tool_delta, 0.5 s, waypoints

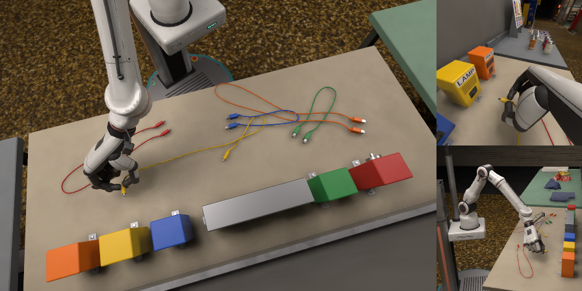R -313 638 91, 13 87 -47, -97 1 -25, 0, tips 25 51 154, 27 77 157, 9 64 89, -14 60 80, -31 59 73. Base. Camera 1510, -4 94 33, 100 4 0

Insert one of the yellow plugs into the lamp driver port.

R511500512499501500501t502519490i503483490m500501497r499502497l500501498 B500500500
